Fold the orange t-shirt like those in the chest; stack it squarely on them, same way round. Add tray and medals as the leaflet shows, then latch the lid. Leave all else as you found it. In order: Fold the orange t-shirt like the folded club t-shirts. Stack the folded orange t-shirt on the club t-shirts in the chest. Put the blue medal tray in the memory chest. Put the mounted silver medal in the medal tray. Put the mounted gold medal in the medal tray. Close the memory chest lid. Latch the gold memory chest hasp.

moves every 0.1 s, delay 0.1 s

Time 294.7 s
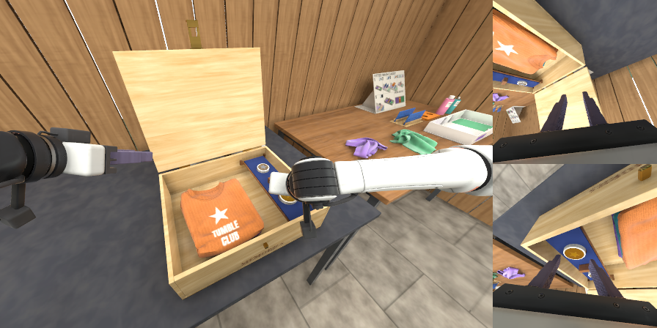C538 R534595340510577563401500516071e601533291 L432559338517555582402501520039e364536236 E500538

R506476483494494500500 L475480513511509491500
R507476479492492500500 L473479515511508489500
R508478475492492501500 L474478516511507488500
R510481474492492501495 L476478517511506488500e501506495
R511486476492492500500e518492481 L481482517510506489500e500508504
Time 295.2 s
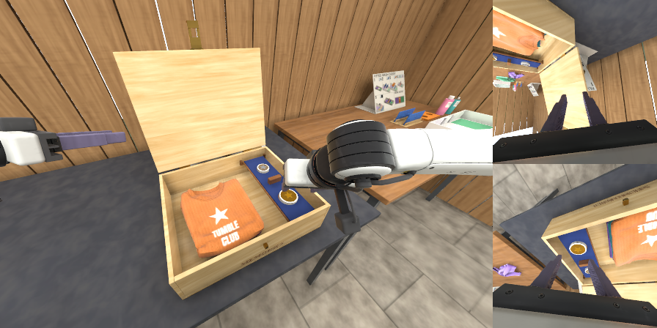C538 R537582330503583556400500504066e610526283 L418548346540533586408512538039e363540219 E500538

R510490478492493500495 L486484517509506490500
R509492479492493499500 L489486518507508491500
R511494478492493499495 L491488520504513494500
R513496477491493499500 L494486521503517496500
R514497478491493498495 L497486521503518496500
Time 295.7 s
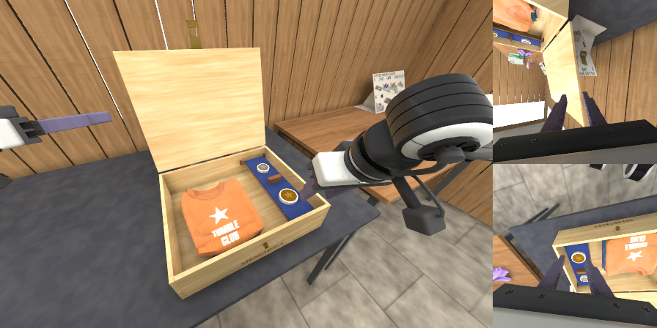C538 R543575317496590543401500490051e619524274 L409540356557513581419521554039e363540227 E500538

R514497478491492498500 L499488523502517496503
R514497478491492499495 L502489524502517496500
R514499480492494499500 L504490522502515496500
R512500485494495499495 L504493518502511497500
R507500491495497499500 L503496512502507498500
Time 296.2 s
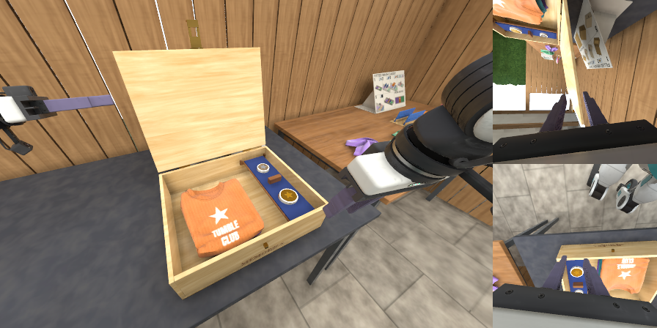C538 R551574305493596528403500476041e626525265 L410533368582505557443524579042e369532255 E500538

R503500496497499499494
hold
hold
hold
hold
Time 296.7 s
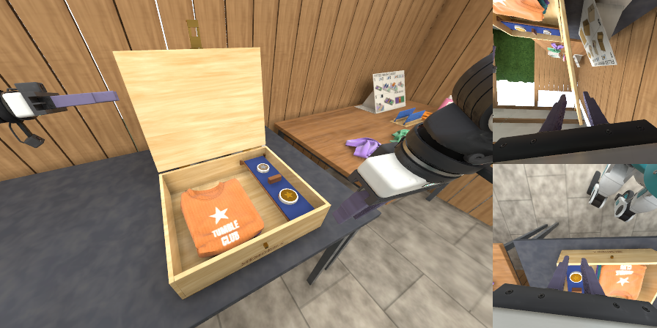C538 R553574302493597523404500473030e627525264 L411532371585502552449524583042e373532263 E500538

hold
L503500503
L508500505500501500500
L512501508
L514501511500502499497
L515501512
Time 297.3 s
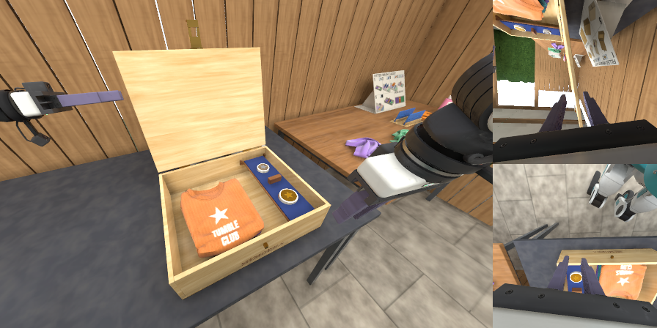C538 R553574302493597523404500473030e627525264 L414532373586503551449524583042e375532265 E500538

L516501512500501500500
L513501509500501500500
L509500506
L504500503
L501500501
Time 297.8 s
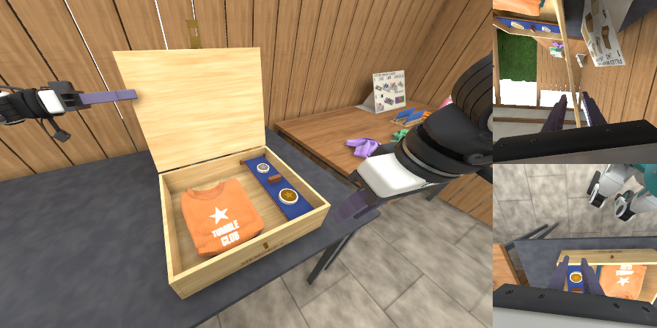C538 R553574302493597523404500473030e627525264 L421533378587502549452524584039e379532272 E500538

hold
L500500500500500500495
hold
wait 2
L500500500500500500495
L500500500500500500495
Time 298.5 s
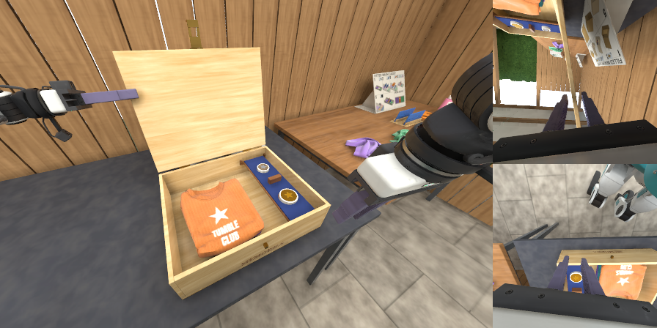C538 R553574302493597523404500473030e627525264 L421533378587502549452524584031e379532272 E500538

L500500500500500500495
hold
L500500500500500500496
L502499496503501501500
L504497491506502502500
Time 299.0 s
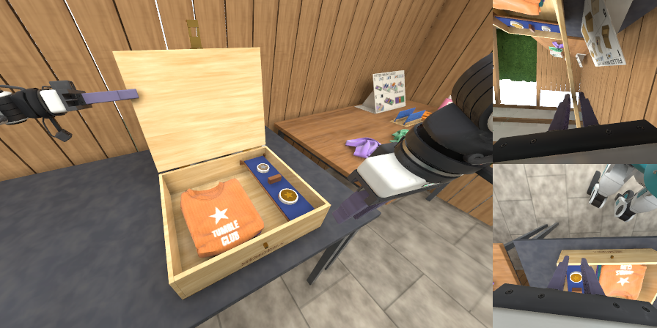C538 R553574302493597523404500473030e627525264 L421533378587502549452524584022e379532272 E500538

L507496485508502503500
L509496481509502504500
L510496478509502505500e488497480
L511496478509502505500e489496481
L511497478509503504500
